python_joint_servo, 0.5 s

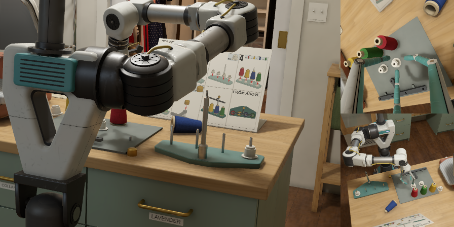R joints 112 20 -96 96 -89 74 48, 555 96 1001, 31 18 -93, -81 -46 -36, 48, tips 0 -31 199, 26 15 199, -27 15 199. Torso joints 296. Base. Camera -1018 -604 1414, 92 30 -25, 32 -94 6
arm.servo_j([1.957, 0.353, -1.678, 1.677, -1.553, 1.284, 0.830])
arm.gripper.move(0.048)
arm.move_thumb(0.000, -0.031, 0.199)
arm.move_index(0.026, 0.015, 0.199)
arm.move_middle(-0.027, 0.015, 0.199)
torso.move(0.296)
base.move(0.000, 0.000, 0.000)

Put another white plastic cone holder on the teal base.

arm.servo_j([1.922, 0.279, -1.710, 1.660, -1.607, 1.211, 0.827])
arm.move_middle(-0.026, 0.015, 0.199)
torso.move(0.295)
